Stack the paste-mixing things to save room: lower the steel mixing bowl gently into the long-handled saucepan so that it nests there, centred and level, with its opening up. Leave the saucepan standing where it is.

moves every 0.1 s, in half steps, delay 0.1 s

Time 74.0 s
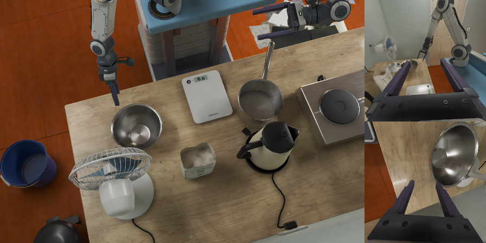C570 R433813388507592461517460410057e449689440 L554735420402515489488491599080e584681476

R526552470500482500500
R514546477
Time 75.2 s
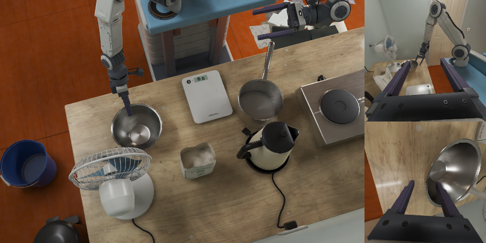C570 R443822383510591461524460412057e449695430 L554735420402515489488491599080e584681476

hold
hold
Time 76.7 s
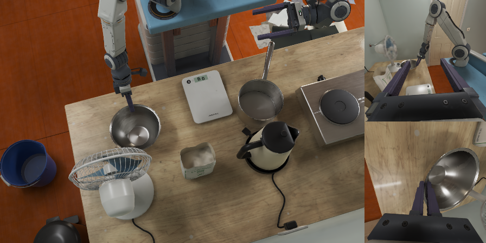C570 R444822383510592461524460412006e451695430 L554735420402515489488491599080e584681476

R511434499
R520418504
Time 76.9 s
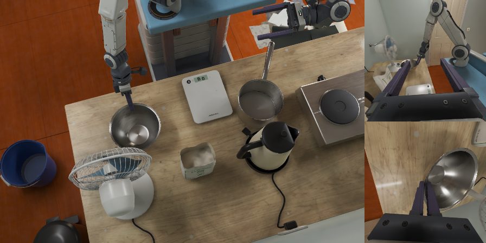C570 R445817383510592461524460411006e453691433 L554735420402515489488491599080e584681476

R529420507
R533434508
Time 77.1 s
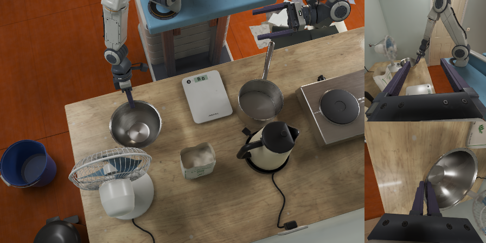C570 R447810383510592461524460412006e457687439 L554735420402515489488491599080e584681476

R525458506
R514480502
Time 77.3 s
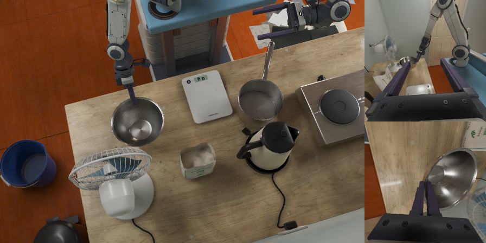C570 R450805384510592461524460412006e460684443 L554735420402515489488491599080e584681476

hold
hold
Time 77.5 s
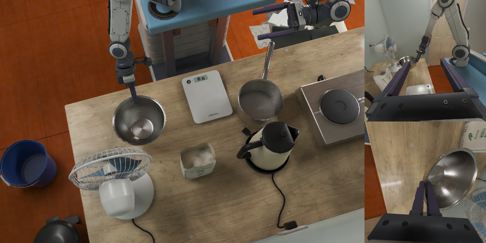C570 R450805384510592461524460412006e461684443 L554735420402515489488491599080e584681476

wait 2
R499498497498500499500
R499496497
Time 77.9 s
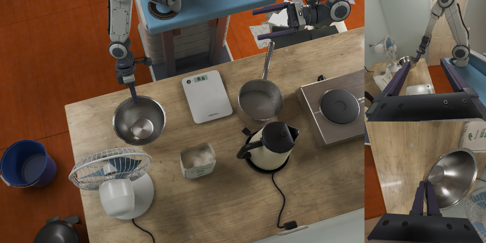C570 R450805384510592461524460412006e461684443 L554735420402515489488491599080e584681476

hold
R498496499498500499500
R500496500
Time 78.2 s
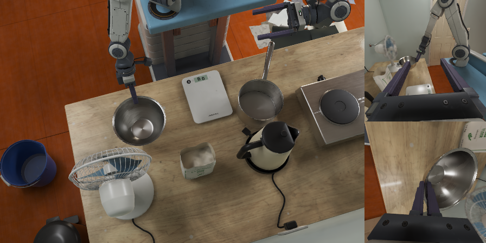C570 R450805384510592461524460412006e461684443 L554735420402515489488491599080e584681476

hold
hold
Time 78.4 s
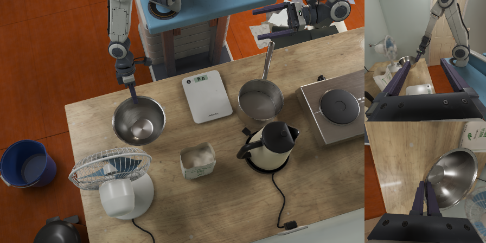C570 R450805384510591461524460412006e461684443 L554735420402515489488491599080e584681476

hold
R510478501498494499500
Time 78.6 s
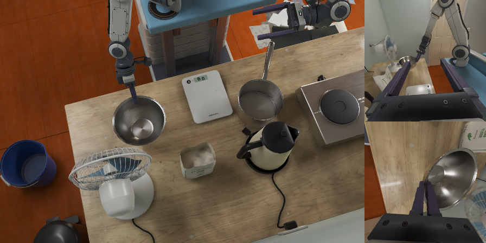C570 R450805384510591461524460412006e461684443 L554735420402515489488491599080e584681476

R523458505498488499500
R550434509498480499500
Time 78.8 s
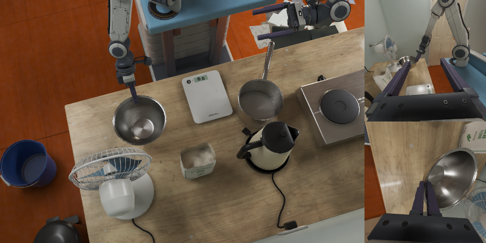C570 R452802384512591461527459413006e462682445 L554735420402515489488491599080e584681476

R573422515500472500500
R598422516500462500500
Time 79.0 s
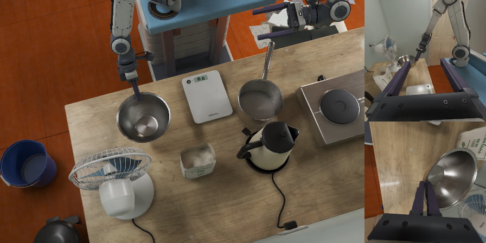C570 R457796385514591462533459415006e466679451 L554735420402515489488491599080e584681476

R614428519500456500500
R624440518498454499500
